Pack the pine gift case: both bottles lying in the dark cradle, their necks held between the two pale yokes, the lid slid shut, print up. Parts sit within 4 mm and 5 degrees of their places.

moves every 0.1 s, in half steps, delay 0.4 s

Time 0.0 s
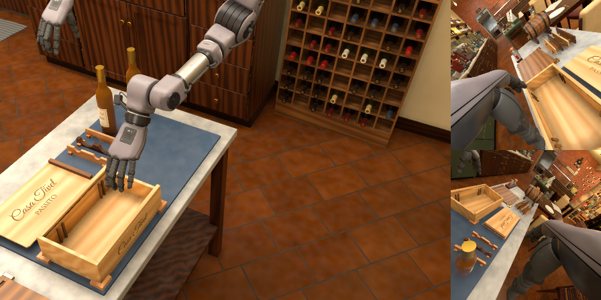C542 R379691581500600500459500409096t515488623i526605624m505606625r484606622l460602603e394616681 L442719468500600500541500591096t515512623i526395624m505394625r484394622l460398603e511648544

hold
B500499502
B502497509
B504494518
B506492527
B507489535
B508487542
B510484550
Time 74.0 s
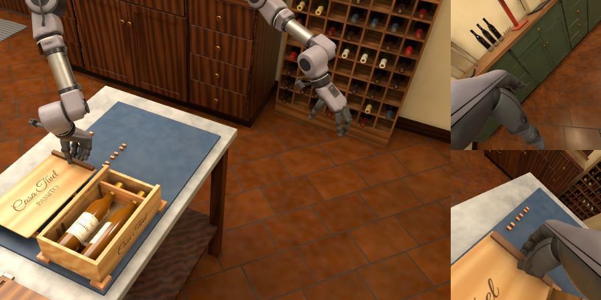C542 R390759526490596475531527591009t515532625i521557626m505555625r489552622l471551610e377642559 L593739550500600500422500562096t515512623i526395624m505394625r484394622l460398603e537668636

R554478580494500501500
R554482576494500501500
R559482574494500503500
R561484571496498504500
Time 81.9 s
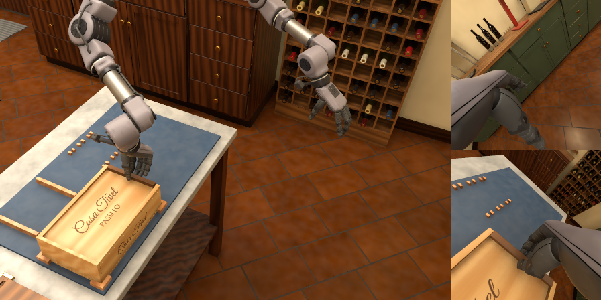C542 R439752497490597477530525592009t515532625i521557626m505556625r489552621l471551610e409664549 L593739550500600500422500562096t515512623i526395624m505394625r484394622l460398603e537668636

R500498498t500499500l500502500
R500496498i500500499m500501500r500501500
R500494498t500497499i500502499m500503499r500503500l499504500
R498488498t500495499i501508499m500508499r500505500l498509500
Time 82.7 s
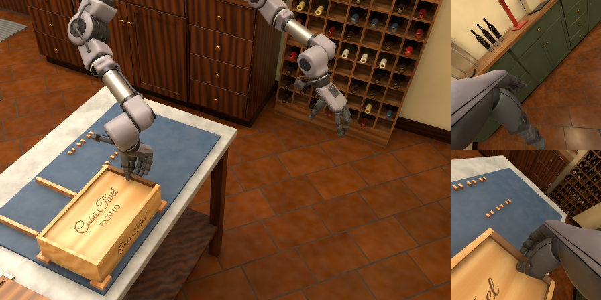C542 R439750497490597477530525592019t515528624i522562626m505561625r488557621l470556610e408663549 L593739550500600500422500562096t515512623i526395624m505394625r484394622l460398603e537668636

R508438517t500498500r499507500l498508500
R510436521
R510442521
R508452519
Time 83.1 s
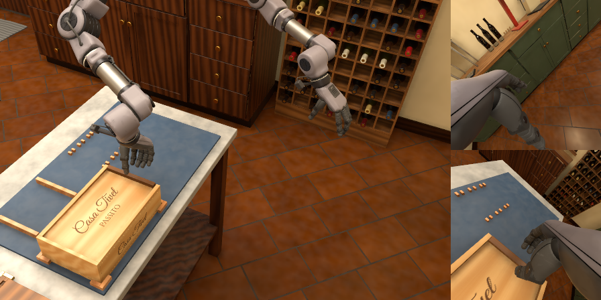C542 R440739499490597477530525592042t515518624i523575625m505574625r487572621l466574610e400657547 L593739550500600500422500562096t515512623i526395624m505394625r484394622l460398603e537668636

R505468513
R503484506
R502494502
hold
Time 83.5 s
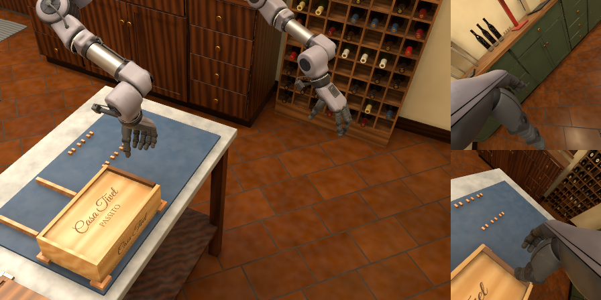C542 R442728503490597477530525592042t515518624i523575625m505575625r487576621l466576610e391644543 L593739550500600500422500562096t515512623i526395624m505394625r484394622l460398603e537668636

hold
hold
hold
hold
R500500498
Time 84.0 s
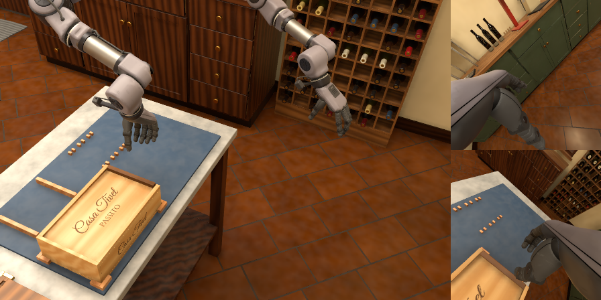C542 R442726504490597477530525592042t515518624i523575625m505575625r487576621l466576610e390641541 L593739550500600500422500562096t515512623i526395624m505394625r484394622l460398603e537668636

hold
hold
hold
hold
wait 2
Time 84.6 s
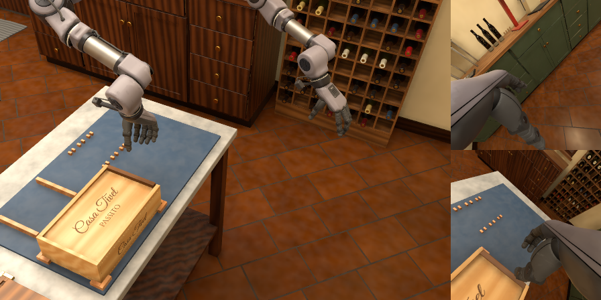C542 R442726503490597477530525592042t515518624i523575625m505575625r487576621l466576610e390641541 L593739550500600500422500562096t515512623i526395624m505394625r484394622l460398603e537668636

hold
hold
hold
hold
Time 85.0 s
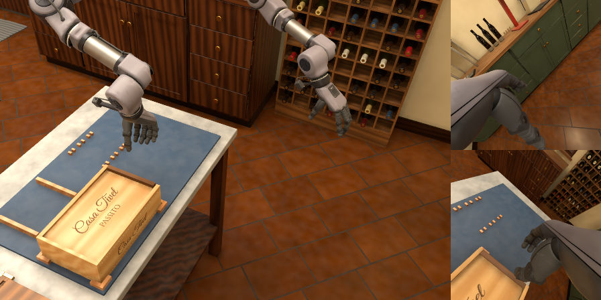C542 R442726503490597477530525592042t515518624i523575625m505575625r487576621l466576610e390641541 L593739550500600500422500562096t515512623i526395624m505394625r484394622l460398603e537668636

hold
hold
hold
hold
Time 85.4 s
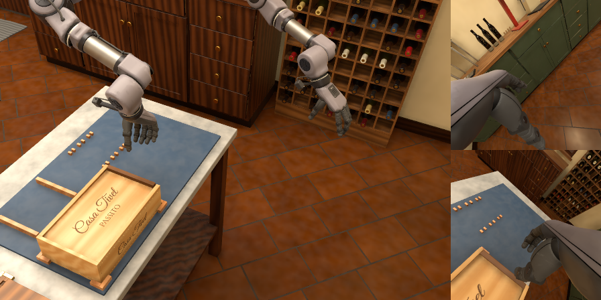C542 R442726503490597477530525592042t515518624i523575625m505575625r487576621l466576610e390641541 L593739550500600500422500562096t515512623i526395624m505394625r484394622l460398603e537668636

done
